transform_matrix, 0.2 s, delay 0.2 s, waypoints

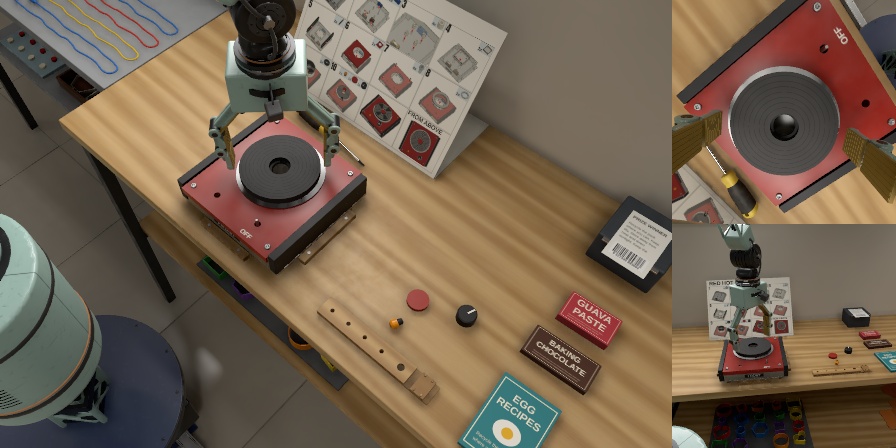R 168 -562 96, 1 0 -100, 8 100 0, 160. Base. Camera -534 -585 947, 54 -6 -84, -12 -99 0
matrix: -0.997 0.081 0.008 0.168 0.081 0.997 -0.003 -0.562 -0.008 -0.002 -1.000 0.096; gripper: 0.160
base: 0.000 0.000 0.000

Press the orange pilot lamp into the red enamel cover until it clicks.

matrix: -0.997 0.073 -0.003 0.168 0.073 0.997 -0.001 -0.562 0.003 -0.002 -1.000 0.095
